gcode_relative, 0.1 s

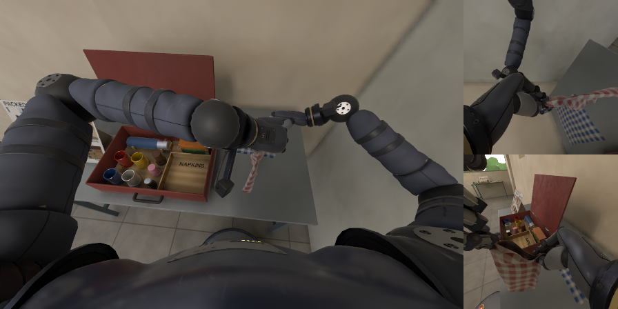R 435 -136 311, -35 56 -75, 76 63 12, 0, tips 14 39 125, 25 48 125, 6 50 126, -10 43 56, -22 42 51. L 361 -105 381, 56 -8 -83, 15 99 0, 0, tips 14 -42 123, 25 -48 125, 6 -44 124, -10 -43 56, -22 -42 51. Base. Head -3 58. Camera 119 -4 726, 53 -3 -85, -5 -100 0

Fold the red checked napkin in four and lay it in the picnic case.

T1 G91 G1 X3.8 Y1.3 Z8.0 A-1.9 B-2.0 C2.4 S0.0
T2 G91 G1 X0.1 Y-0.1 Z0.5 A0.1 B1.3 C0.1 S0.4
